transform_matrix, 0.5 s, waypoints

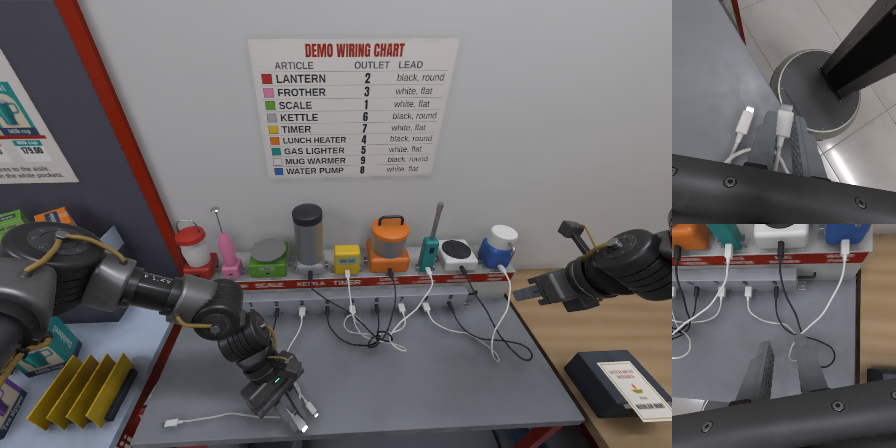R 498 -408 246, 50 12 -86, 24 -97 0, 23. L 376 62 39, -38 -43 -82, -74 67 0, 16. Base. Head -3 36. Camera 138 -6 694, 81 -4 -59, -5 -100 0
right matrix: 0.833 0.239 0.499 0.498 0.204 -0.971 0.124 -0.408 0.514 -0.001 -0.858 0.246; gripper: 0.023
left matrix: -0.553 -0.740 -0.383 0.376 -0.606 0.673 -0.425 0.062 0.572 -0.003 -0.820 0.039; gripper: 0.016
base: 0.000 0.000 0.000
head: -0.052 0.628

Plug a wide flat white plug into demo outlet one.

right matrix: 0.833 0.239 0.499 0.498 0.204 -0.971 0.123 -0.407 0.514 -0.001 -0.858 0.247
left matrix: -0.151 -0.983 -0.101 0.430 -0.809 0.182 -0.559 0.103 0.568 -0.002 -0.823 0.082; gripper: 0.000
